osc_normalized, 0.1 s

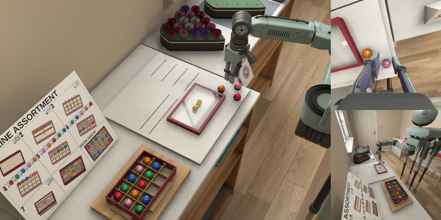R 593 -249 66, 0 0 -100, -27 -96 0, 32. Base. Camera 221 900 1183, 34 -57 -75, -86 -51 0

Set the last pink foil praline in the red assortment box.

[-0.041, 0.005, -0.007, 0.000, 0.000, 0.000, 0.36, 0.000, 0.000, 0.000]
